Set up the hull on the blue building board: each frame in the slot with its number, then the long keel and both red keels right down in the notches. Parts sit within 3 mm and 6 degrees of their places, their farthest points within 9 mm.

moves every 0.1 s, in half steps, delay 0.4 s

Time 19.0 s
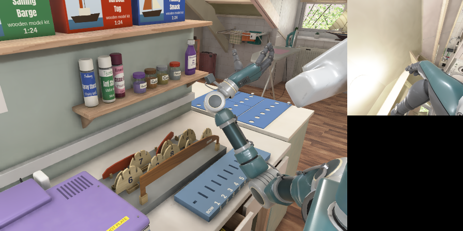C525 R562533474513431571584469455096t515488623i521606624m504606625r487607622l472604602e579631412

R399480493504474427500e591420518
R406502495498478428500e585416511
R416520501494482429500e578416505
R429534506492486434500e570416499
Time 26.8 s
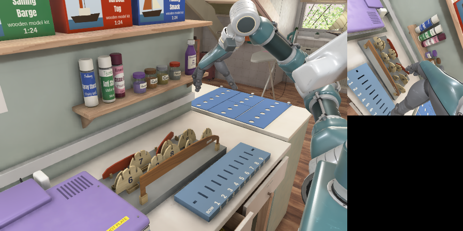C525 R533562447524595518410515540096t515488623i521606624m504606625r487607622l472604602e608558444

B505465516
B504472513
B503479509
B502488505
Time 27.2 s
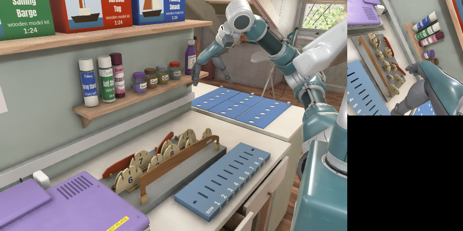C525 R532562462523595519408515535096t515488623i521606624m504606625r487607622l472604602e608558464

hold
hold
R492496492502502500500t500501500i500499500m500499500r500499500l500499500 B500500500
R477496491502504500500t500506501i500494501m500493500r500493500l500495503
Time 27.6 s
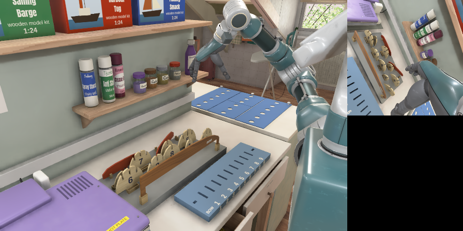C525 R532561471523595520406515532096t515488623i521606624m504606625r487607622l472604602e607558473

R445498487502510500500t500511501i500489501m500488500r500488500l500492504
R416500478504514499500t500515501i500486501m500488500r500488500
R395500467508516498500t500513500i500488500m500488500r500488500l501493503
R390500464508518498500t500512500i500489500m500488500r500488500l501493503
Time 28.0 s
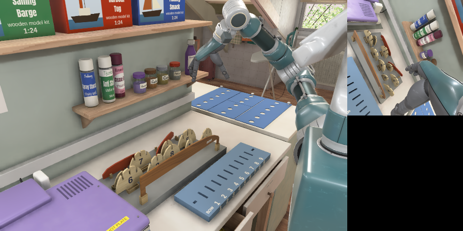C525 R531561470523595521407515533096t515489623i521604625m504606625r487606622l472603603e605557473

R390504464508518498500t500513500i500489500m500488500r500488500l500489502e402460473
R395512467506518500500t500513500i500489500m500488500r500488500l500486501
R399530470506518500500t500510500i500488500m500488500r500488500l500488500
R404550471506516500500t500509500i500488500m500488500r500488500l500489500
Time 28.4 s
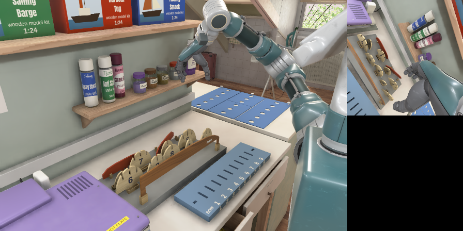C525 R512561466526594521411515542068t515505624i521588626m504590625r488589622l472594607e586549471

R408566472506514500500t500509500i500494500m500495500r500495500
R413570473506514500500t500502500i500495500m500495500r500495500l500495500
R415574474506514499500t500503500l500496500
R417572474506514499500t500504499i500495499e419520457
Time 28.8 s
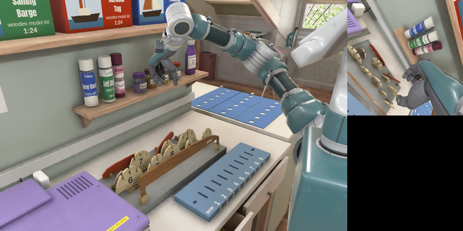C525 R490565460530593522417514555039t515520624i521573626m504574625r488574622l473578609e565544464

R416574472506514500500t500502500i500499500e419524450
R419574473506514500500t500501500l500499500e423532447
R432582478504510501500e431542456
R450588484504508501500i500501500e451548469
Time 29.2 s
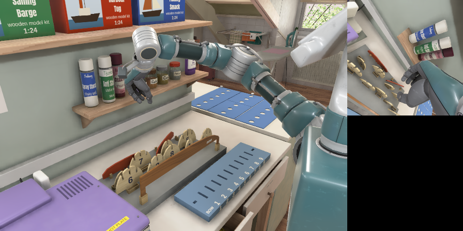C525 R471580455534592522424513564026t515525625i521566626m504567625r488567622l472570609e548548456

R477592491e470550489
R495592495e486548503
R503592497e494544508
R503592497e493544506
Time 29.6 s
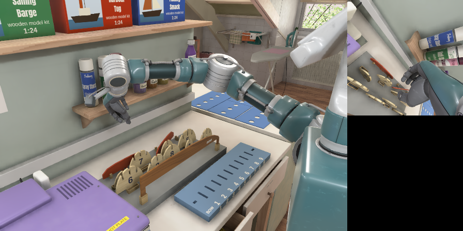C525 R455597450536591522430511570024t515527624i521566626m504567625r488567622l472569609e533556446

R501588496e492542502
R501580496
R501556496
R501530498
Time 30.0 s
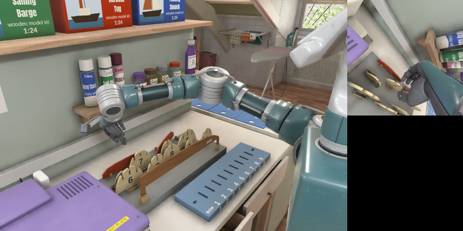C525 R453617450536590523431510571024t515527624i521566626m504567625r488567622l472569609e532565448

R503510497
R503502497
hold
hold
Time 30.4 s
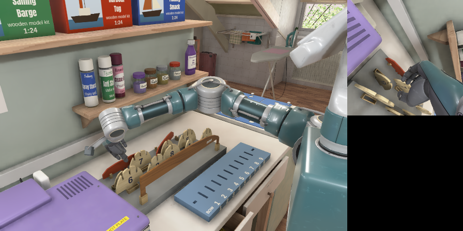C525 R452632450536591523431510571024t515527624i521566626m504567625r488567622l472569609e531572448

R498516499
R494532500
R492542502
R492540502500500500500
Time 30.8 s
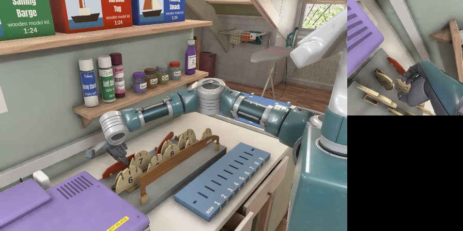C525 R453633450536591523431510571024t515527624i521566626m504567625r488567622l472569609e531572448

R496542499
R499544496
R503544497
R503538497
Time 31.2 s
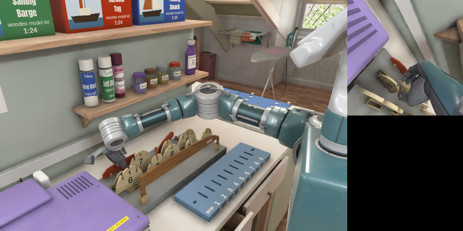C525 R451641451536590522431510571024t515527624i521566626m504567625r488567622l472569609e529577447

R501526498
R501514498
hold
hold
